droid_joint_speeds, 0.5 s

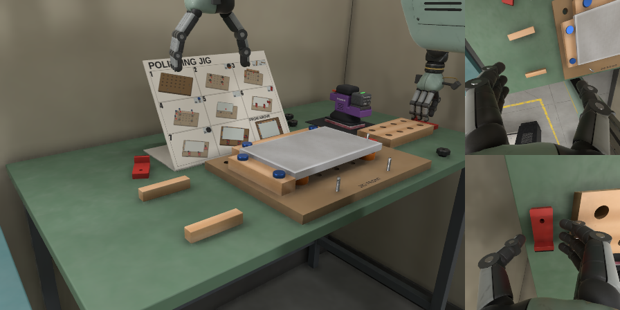R joints 79 52 -110 49 -63 14 -9, 555 -567 46, 0 0 -100, -18 98 0, 56, tips 0 -38 145, 23 36 146, 0 36 146, -23 35 146. L joints 141 68 -130 134 -84 18 -130, 377 337 304, -1 0 -100, -18 -98 0, 119, tips 0 69 145, 23 -68 147, 0 -68 147, -23 -68 147. Torso joints 871. Base. Camera -336 654 405, 83 -43 -36, -45 -89 0

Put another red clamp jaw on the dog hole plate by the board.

[-0.12, -0.09, -0.01, -0.16, 0.10, 0.06, -0.03, 0.55, 0.000, 0.000, 0.000, 0.000, 0.000, 0.000, 0.000, 0.000, 0.000, 0.000, 0.000, 0.000, 0.00, 0.00, 0.00, 0.00, 0.00, 0.00, 0.00, 0.05, 0.000, 0.000, 0.000, 0.000, 0.000, 0.000, 0.000, 0.000, 0.000, 0.000, 0.000, 0.000, 0.000, 0.000, 0.000, 0.000]
